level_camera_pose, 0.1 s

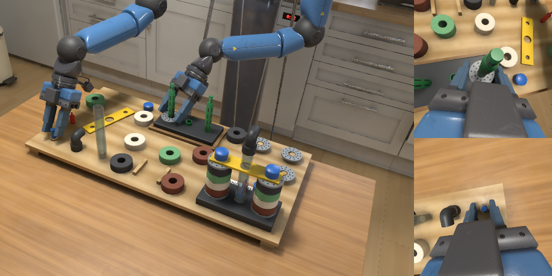R -365 676 884, -21 87 -45, -91 0 41, 30. L -52 667 990, -48 72 -51, -72 0 69, 59. Base. Camera 741, 5 60 80, 100 -8 0
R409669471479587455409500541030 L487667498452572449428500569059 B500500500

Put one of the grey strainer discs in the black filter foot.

L487667498452572449428500569050
